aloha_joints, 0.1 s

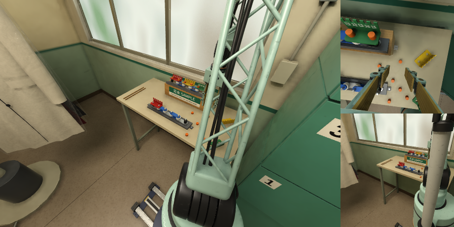R joints 69 23 124 2 33 20, 242 -548 128, 1 1 -100, -100 1 -1, 59. Torso joints 80. Base. Camera 31 144 665, 45 -58 -68, -79 -61 0
[1.211, 0.403, 2.167, 0.031, 0.575, 0.348, 0.33, 0.080, 0.000, 0.000, 0.000]

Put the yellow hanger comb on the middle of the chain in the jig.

[1.272, 0.405, 2.164, -0.001, 0.575, 0.480, 0.33, 0.080, 0.000, 0.000, 0.000]
